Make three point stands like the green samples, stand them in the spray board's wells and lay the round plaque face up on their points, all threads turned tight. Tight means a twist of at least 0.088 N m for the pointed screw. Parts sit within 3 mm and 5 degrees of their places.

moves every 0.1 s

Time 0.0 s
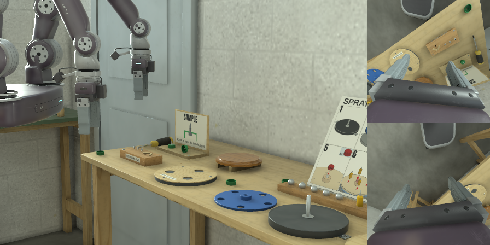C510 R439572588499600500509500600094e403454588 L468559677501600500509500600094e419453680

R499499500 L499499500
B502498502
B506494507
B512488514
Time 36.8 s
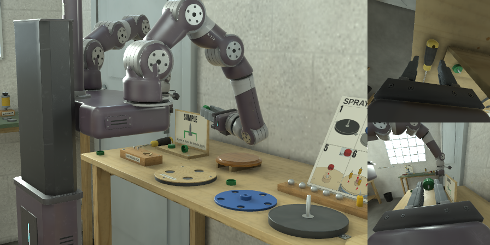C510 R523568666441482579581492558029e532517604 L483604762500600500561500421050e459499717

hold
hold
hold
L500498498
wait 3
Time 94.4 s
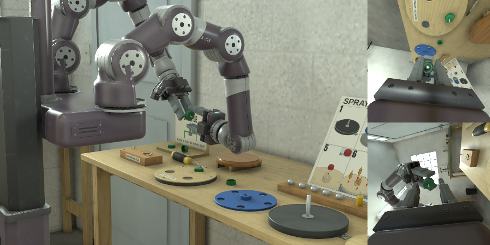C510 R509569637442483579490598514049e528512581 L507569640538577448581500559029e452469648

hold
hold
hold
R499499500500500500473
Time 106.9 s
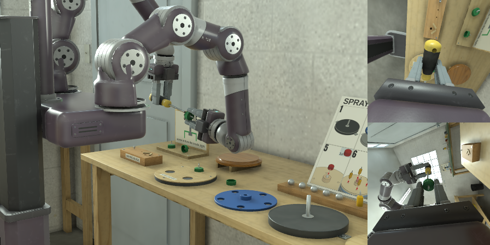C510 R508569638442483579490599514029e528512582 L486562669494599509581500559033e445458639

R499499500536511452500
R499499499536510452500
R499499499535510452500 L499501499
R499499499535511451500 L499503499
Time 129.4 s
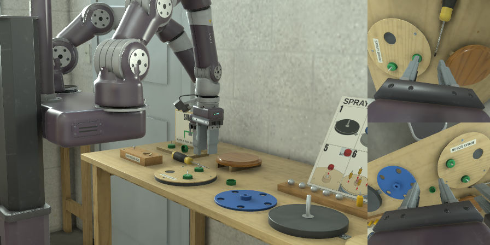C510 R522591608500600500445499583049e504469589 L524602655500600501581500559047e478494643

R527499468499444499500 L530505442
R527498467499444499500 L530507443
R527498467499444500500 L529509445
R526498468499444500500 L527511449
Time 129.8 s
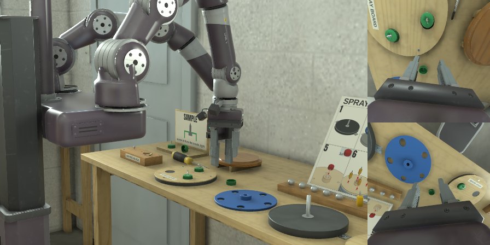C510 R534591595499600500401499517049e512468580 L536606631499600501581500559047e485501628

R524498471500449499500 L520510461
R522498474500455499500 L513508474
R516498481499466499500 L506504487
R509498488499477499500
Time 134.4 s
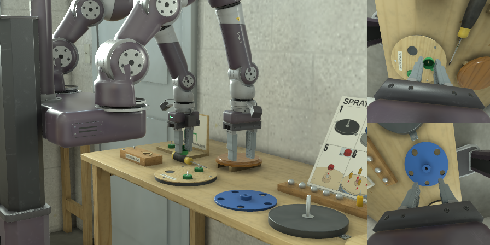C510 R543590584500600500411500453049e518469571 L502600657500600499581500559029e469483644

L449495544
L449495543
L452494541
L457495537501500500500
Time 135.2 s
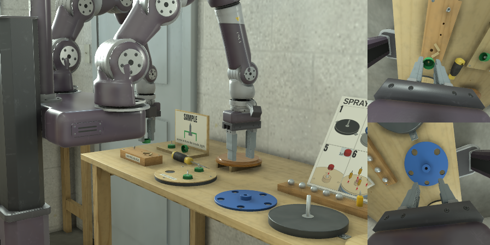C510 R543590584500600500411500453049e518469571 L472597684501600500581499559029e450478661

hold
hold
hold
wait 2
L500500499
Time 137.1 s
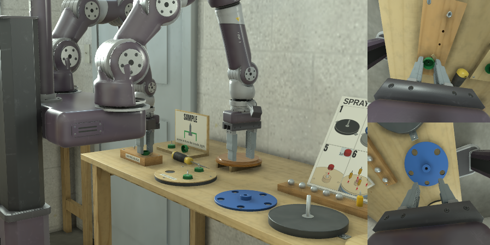C510 R543590584500600500411500453049e518469571 L471609688500600500581500559029e453488667

hold
L500499500500500500513
hold
L500499499
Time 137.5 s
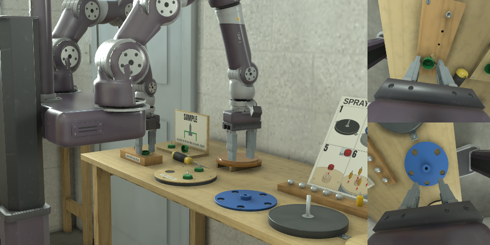C510 R543590584500600500411500453049e518469571 L471609688500600500581500559042e453488667

hold
L499498499
L498494501
L496490505
L490488517
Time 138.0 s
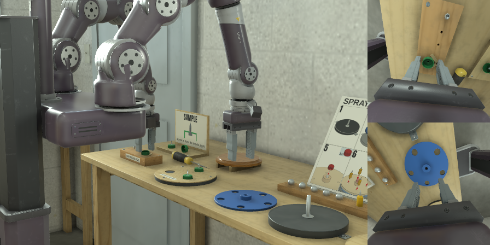C510 R543590584500600500411500453049e518469571 L471607689500600500581500559042e452486667

L484489529
L479493538
L477496541
L480497535500500500500
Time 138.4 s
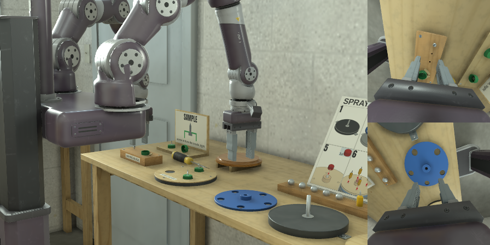C510 R543590584500600500411500453049e518469571 L463603704500600500581500559042e444486674

L485498525
L492498513
hold
hold
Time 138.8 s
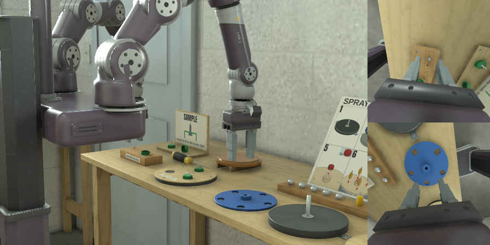C510 R543590585500600500411500453049e518469571 L459603711500600500581500559042e441488678

hold
hold
hold
L499502500500500500482
L499506500
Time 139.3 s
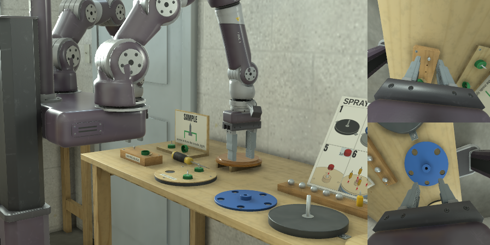C510 R543590584500600500411500453049e518469571 L459603711500600500581500559042e441488678

L500509500
L500511500
L499509499
L499506499
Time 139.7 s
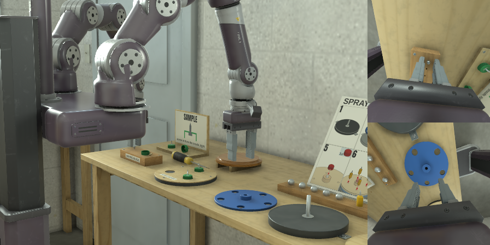C510 R543590585500600500411500453049e518469571 L459608711500600500581500559024e442492679

hold
hold
hold
hold
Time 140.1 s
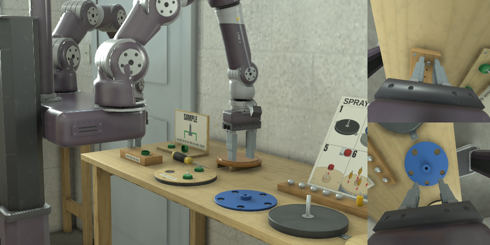C510 R543590584500600500411500453049e518469571 L459609711500600500581500559024e442492680

L500499499500500500476
hold
hold
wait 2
L499495499
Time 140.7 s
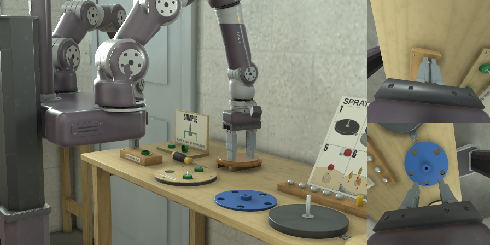C510 R543590585500600500411500453049e518469571 L459608711500600500581500559008e442492680

L499489499
L501482497
L503478492
L509483479500500500500
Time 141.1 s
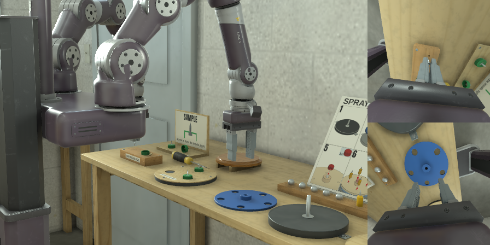C510 R543590585500600500411500453049e518469571 L460601709500600500581500559008e442487677

L516491467
L520497460
L520499459
L516500465
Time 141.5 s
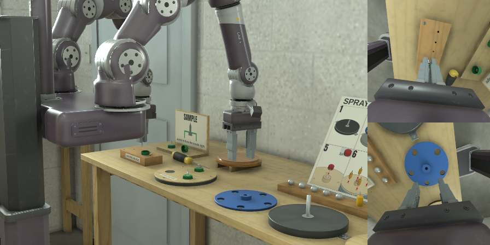C510 R543590584500600500411500453049e518469571 L468600693500600501581500559008e448482668

L512500474
L506500485
hold
hold
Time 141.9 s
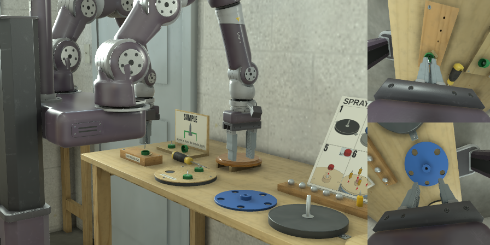C510 R543590584500600500411500453049e518469571 L471600688500600500581500559008e450481665

hold
L500504500
L501509500
L501511500
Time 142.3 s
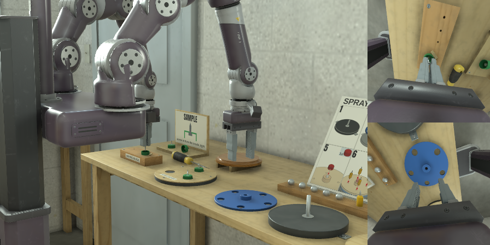C510 R543590584500600500411500453049e518469571 L471603688500600500581500559008e451483666

L500510500
L500508500
L499506499
hold
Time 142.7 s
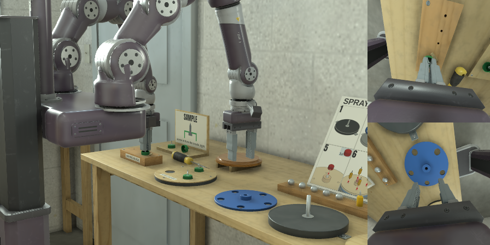C510 R543590584500600500411500453049e518469571 L471607688500600500581500559008e452486667

hold
hold
L500499500500500500538
hold
hold
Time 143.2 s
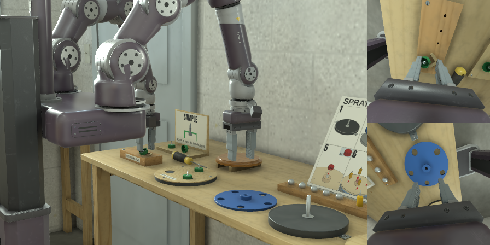C510 R543590584500600500411500453049e518469571 L471606688500600500581500559046e452486667

L499500499
hold
hold
L499497499501500500500
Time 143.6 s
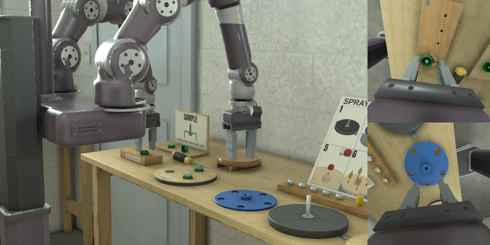C510 R543590584500600500411500453049e518469571 L471607688500600500581500559046e452486667

L499495500502500501500
L498493500506500505500
L497493500512500509500
L497493501517500513500
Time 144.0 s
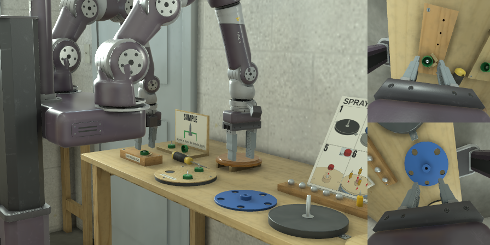C510 R543590585500600500411500453049e518469571 L471604688491599512581500559046e454485663

L497494502521500516500
L497494503523500517500
L497493504524501517500
L497493503521501515500
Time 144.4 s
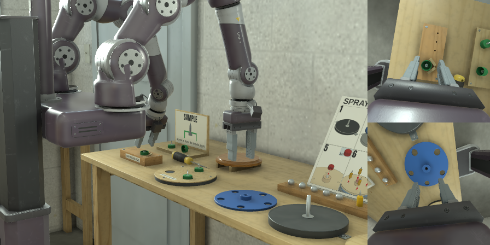C510 R543590584500600500411500453049e518469571 L470602690469585542581500559046e460490651

L498495502516500511500
L498497501510500507500
L498498500
L498499499501500501500
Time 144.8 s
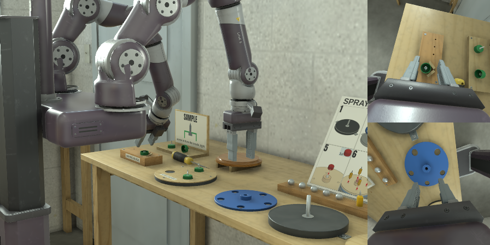C510 R543590584500600500411500453049e518469571 L470601690462577552581500559046e464495646

hold
hold
L499502499
L498506498
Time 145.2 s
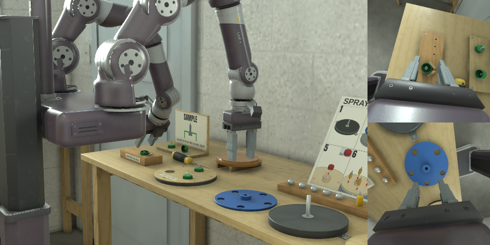C510 R543590584500600500411500453049e518469571 L469602690462576552581500559046e464496646

L498510498
L498511498
L498509498
L499506499
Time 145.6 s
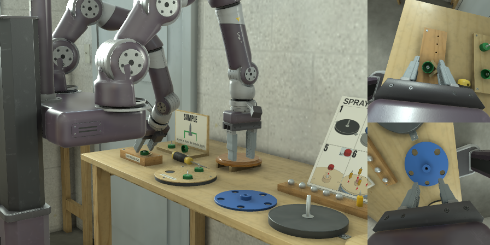C510 R543590584500600500411500453049e518469571 L469606689462576552581500559046e465499646

hold
hold
hold
L499500500500500500478
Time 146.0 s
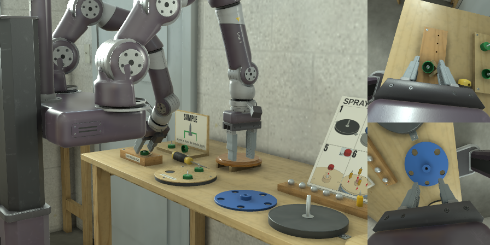C510 R543590584500600500411500453049e518469571 L469606689462577552581500559045e466500646

hold
hold
L499499499
R502500501501500498500 L499497499
R507502504503500495500 L499493499500500500494
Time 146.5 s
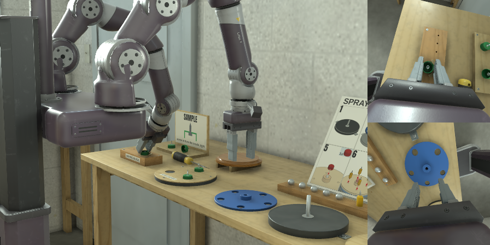C510 R543591585501600500411501453049e518469571 L469606689462576552581500559028e466500646

R516503509506500490500 L498487497498499500500
R525505514509500484500 L496483492496498501500
R533505518511500478500 L492483482490496502500
R539502521514500474500 L488487469481493503500
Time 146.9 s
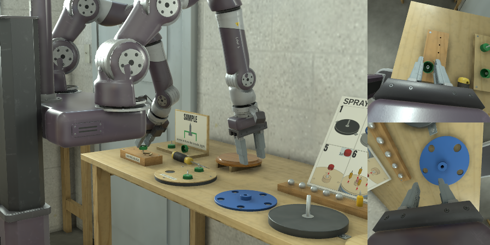C510 R554593590522597512414525455049e519471572 L468600686460579546579505561028e464493646

R542496522516500471500 L490491457473490502500
R540490522516500470500 L496492449469490499500
R536484520516500469500 L506490446468491494500
R531480519516499470500 L517487446468492488500
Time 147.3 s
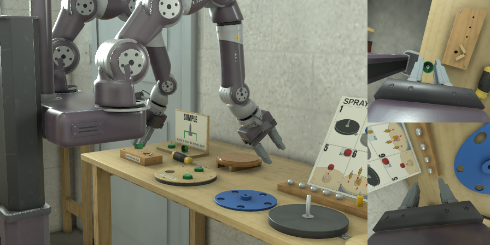C510 R571590599558575531434566465049e523479574 L466597666458590506572530563028e462484647

R522478520516496473500e507515503 L527483450469493483500e487484503
R511479525516492477500 L536479454471494479500
R498484532516486484500 L544474462475495475500
R486489540514479490500 L550469470479495471500
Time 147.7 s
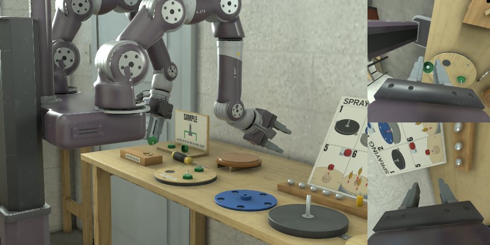C510 R576582610573545552462589477049e526488575 L480588647485593466577533555028e457477647

R475493545512473494500 L554465478483494468500
R466495546512469497500 L555462486487494467500
R460495541512468498500 L548465494491494471500
R456494535512467498500 L535472498494495477500
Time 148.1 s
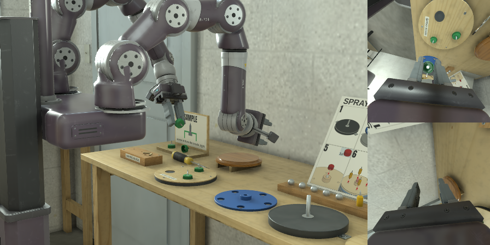C510 R564580628547529583476595480049e529495576 L502574640526582450582509557028e450473646

R452492529512467498500 L522482500497497485500
R450490522512467498500 L509491500
R448489514513467498500 L502497500
R448488505513468498500
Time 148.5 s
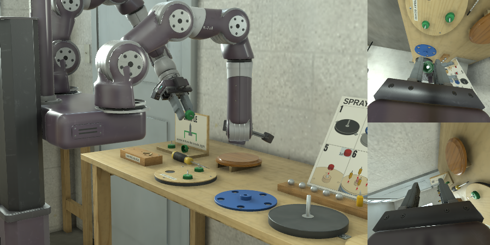C510 R544577639505512599486598489049e532501575 L507569640538577448581500559028e449472646

R448487497514468498500
R449486490515468498500
R453487485515470498500
R461489482513474499500
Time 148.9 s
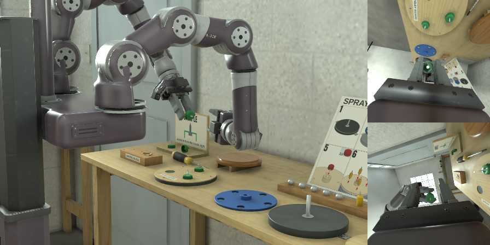C510 R524571636463493592491599504049e534508575 L507569640538577448581500559028e449472646

R469491484510479499500
R478494488508485499500
R486496492505491499500
hold
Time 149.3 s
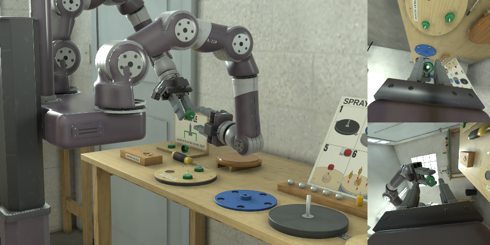C510 R514569631443483580490599514049e534511576 L507569640538577448581500559028e449472646

hold
hold
R495499504
R491500509
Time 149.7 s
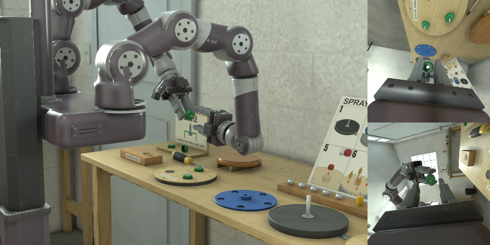C510 R514569631442483580490599514049e533511577 L507569640538577448581500559028e449472646

R487499513
R487499514
R489498512
R493498507
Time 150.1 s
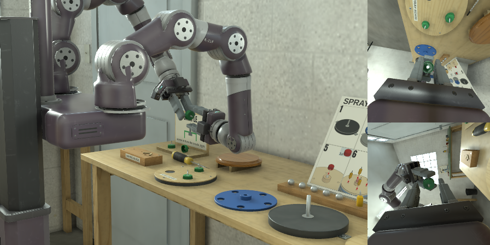C510 R509569637442483580490599514049e530511582 L507569640538577448581500559028e449472646

R496498503
hold
hold
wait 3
R500500499
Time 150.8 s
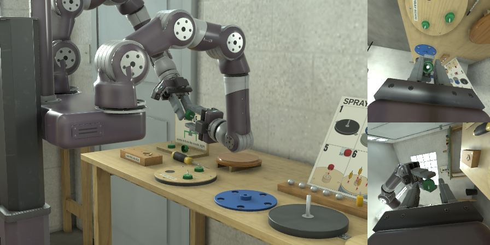C510 R508568638442483580490599514049e530511583 L507569640538577448581500559028e449472646

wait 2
R499499499
hold
R499499499500500500473
hold
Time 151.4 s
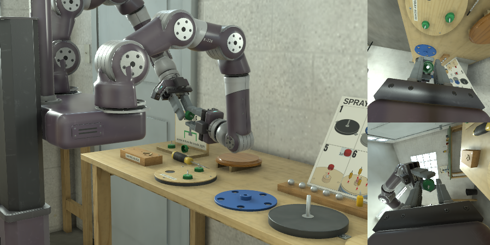C510 R508568637442483580490599514029e530511583 L507569640538577448581500559028e449472646

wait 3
R499499499500500500491
hold
hold
L499499500500500500522
hold
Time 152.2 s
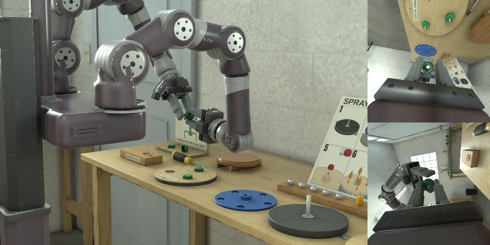C510 R508568637442483580490599514029e530511583 L507569640538577448581500559049e449472646

hold
R499499500
L498499501
L495497504
L492498510501500500500
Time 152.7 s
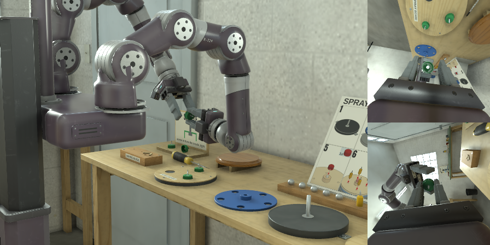C510 R508568637442483580490599514029e530511583 L507569641538577448581500559050e448472646

L490500519503500501500
L490508528506500504500
L493518535509500508500
R499500500507501491500 L497528542513500511500
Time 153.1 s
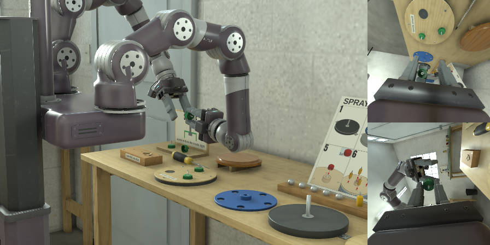C510 R508568637442483580490599514029e530511583 L503573652533583454581500559050e449474650

R500500499519505475500 L500537547517500513500
R500499499527508464500 L501542549520500514500
R499498499529509460500 L502543549521499514500
R498499499530508459500 L502541548520499513500
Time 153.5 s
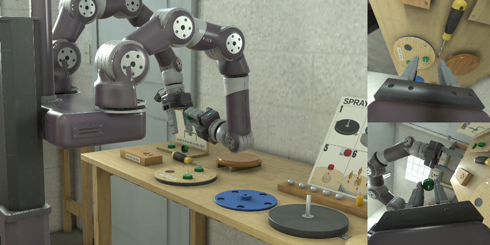C510 R508568638443483580536583543029e529511582 L504589673515596477581501559050e458483657

R499499499530508459500 L502537544518500512500
R499499499530509459500 L501529535515500510500
R499499499531509459500 L501521525511500507500
R499499499524506468500e500502501 L500511514507500504500
